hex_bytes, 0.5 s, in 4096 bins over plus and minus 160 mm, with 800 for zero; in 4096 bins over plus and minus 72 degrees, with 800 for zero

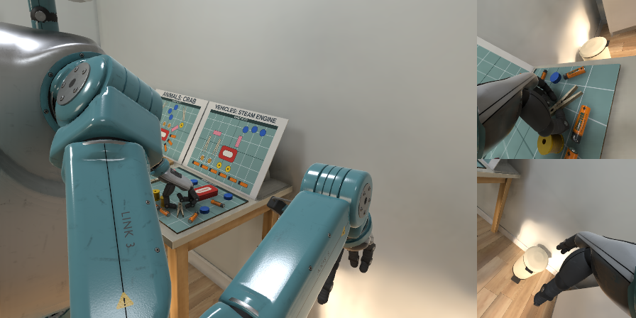R 188 357 423, 0 100 0, 71 0 70, 96, tips 15 -12 123, 21 106 124, 4 106 125. L -160 497 880, 0 100 0, -98 0 -19, 13, tips 18 -27 107, 18 -67 108, 6 -43 74. Base. Camera 1242, 2 34 94, 100 -4 0

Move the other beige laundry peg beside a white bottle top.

8008008008008008000008008008008008008008008008007FE800831800800800F557FF7BE7FF80F8757FE800800800800800800
